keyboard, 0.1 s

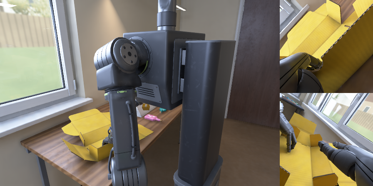R -87 445 932, -25 93 -26, -92 -31 -24, 40, tips 58 73 73, 29 121 81, 5 131 82, -19 122 81, -41 102 71. L -149 539 731, -3 100 3, 59 4 -80, 76, tips 13 3 104, 18 -86 105, 4 -86 105, -10 -86 102, -23 -85 87. Base. Camera 552, 0 29 96, 100 1 0

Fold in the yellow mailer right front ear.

R> a6 f5 k3 q3 j2 L> x15 thumb 1 0 0
